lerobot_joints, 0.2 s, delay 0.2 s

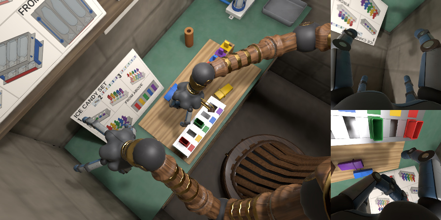R joints 8 44 -79 91 43 -76 17, 568 251 168, 10 36 -93, 52 77 36, 0, tips 0 35 114, 70 0 179, 0 -8 137, -69 0 179. L joints 82 20 -53 137 9 -103 -18, 566 576 422, 59 40 -71, -80 12 -59, 195, tips 0 110 179, 110 0 179, 0 -110 179, -110 0 179. Torso joints 538. Base. Camera 271 431 1211, 31 -11 -94, -63 -77 -11
{"right_j1.pos": 7.9, "right_j2.pos": 44.2, "right_j3.pos": -78.9, "right_j4.pos": 91.1, "right_j5.pos": 43.4, "right_j6.pos": -76.2, "right_j7.pos": 17.5, "right_grip.pos": 0, "right_thumb_x.pos": 0.0, "right_thumb_y.pos": 35.3, "right_thumb_z.pos": 114.1, "right_index_x.pos": 69.9, "right_index_y.pos": -0.3, "right_index_z.pos": 178.7, "right_middle_x.pos": -0.3, "right_middle_y.pos": -7.9, "right_middle_z.pos": 137.2, "right_ring_x.pos": -69.3, "right_ring_y.pos": 0.2, "right_ring_z.pos": 178.6, "left_j1.pos": 82.2, "left_j2.pos": 20.0, "left_j3.pos": -52.8, "left_j4.pos": 136.8, "left_j5.pos": 9.3, "left_j6.pos": -103.1, "left_j7.pos": -17.6, "left_grip.pos": 100, "left_thumb_x.pos": 0.0, "left_thumb_y.pos": 109.8, "left_thumb_z.pos": 178.8, "left_index_x.pos": 109.8, "left_index_y.pos": 0.0, "left_index_z.pos": 178.8, "left_middle_x.pos": 0.0, "left_middle_y.pos": -109.8, "left_middle_z.pos": 178.8, "left_ring_x.pos": -109.8, "left_ring_y.pos": 0.0, "left_ring_z.pos": 178.8, "t1.pos": 537.9, "forward.pos": 0.0, "left.pos": 0.0, "turn_left.pos": 0.0}

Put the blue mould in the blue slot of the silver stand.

{"right_j1.pos": 5.4, "right_j2.pos": 44.2, "right_j3.pos": -76.4, "right_j4.pos": 86.0, "right_j5.pos": 36.3, "right_j6.pos": -78.3, "right_j7.pos": 31.5, "right_grip.pos": 0, "right_thumb_x.pos": 0.0, "right_thumb_y.pos": 34.8, "right_thumb_z.pos": 121.7, "right_index_x.pos": 70.1, "right_index_y.pos": -0.3, "right_index_z.pos": 178.7, "right_middle_x.pos": -0.3, "right_middle_y.pos": -14.4, "right_middle_z.pos": 128.3, "right_ring_x.pos": -68.9, "right_ring_y.pos": 0.3, "right_ring_z.pos": 178.5, "left_j1.pos": 82.2, "left_j2.pos": 19.9, "left_j3.pos": -52.8, "left_j4.pos": 136.7, "left_j5.pos": 9.2, "left_j6.pos": -103.0, "left_j7.pos": -17.6, "left_grip.pos": 100, "left_thumb_x.pos": 0.0, "left_thumb_y.pos": 109.8, "left_thumb_z.pos": 178.8, "left_index_x.pos": 109.9, "left_index_y.pos": 0.0, "left_index_z.pos": 178.8, "left_middle_x.pos": 0.0, "left_middle_y.pos": -109.9, "left_middle_z.pos": 178.8, "left_ring_x.pos": -109.9, "left_ring_y.pos": 0.0, "left_ring_z.pos": 178.8, "t1.pos": 538.6, "forward.pos": -0.1, "left.pos": 0.0, "turn_left.pos": 0.0}
